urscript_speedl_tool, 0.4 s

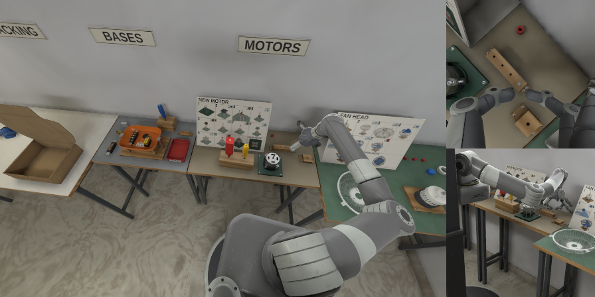R 425 841 587, -20 94 26, 79 0 61, 20, tips 0 -23 158, 30 125 157, 0 20 160, -30 119 162. Base. Camera 910, 0 83 56, 100 0 0

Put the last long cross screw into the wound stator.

speedl(in_tool([0.004, 0.000, 0.010, -0.01, 0.01, 0.00]), a=5)
rq_move(223)
set_thumb([0.000, 0.000, 0.000])
set_index([0.000, 0.000, 0.000])
set_middle([0.000, 0.000, 0.000])
set_ring([0.000, 0.000, 0.000])
set_base([0.000, 0.000, 0.000])
